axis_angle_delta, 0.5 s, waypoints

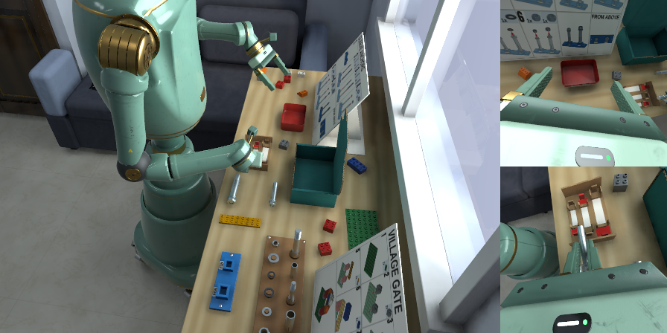R 299 -88 65, 2 67 -75, 100 -4 -1, 13. L 376 241 176, 67 -25 -70, -35 -94 0, 110. Base. Camera 416 -1011 980, -8 70 -71, 99 12 0

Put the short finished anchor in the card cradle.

right position: -1.8 3.3 -0.3; rotation: 0.66 -0.52 -0.54 0.8; gripper: 0.0
base: 0.0 0.0 0.0
